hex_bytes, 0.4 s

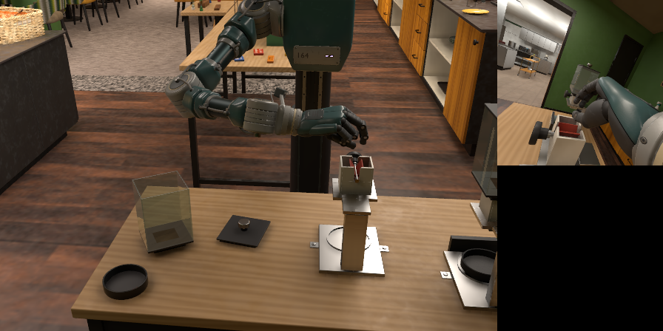R 232 456 1028, 72 69 7, 67 -67 -31, 13, tips 15 33 124, 24 61 125, 7 61 126, -10 40 66, -21 39 59. Base. Camera 749, -1 45 89, 100 2 0

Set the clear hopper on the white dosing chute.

81482B7B0800800800DB9800800800800800800800800800800800800800800800800800800
